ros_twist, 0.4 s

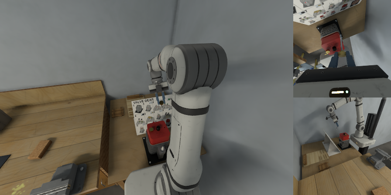R 430 -54 370, -46 -13 -88, -16 -96 22, 24. Base. Camera 6 132 785, 75 -16 -64, -21 -98 0

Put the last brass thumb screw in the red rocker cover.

twist: {linear: {x: -0.188, y: -0.018, z: -0.076}, angular: {x: 0.50, y: 0.65, z: 0.56}}
gripper: {position: 0.000}
cmd_vel: {linear: {x: 0.000, y: 0.000}, angular: {z: 0.000}}
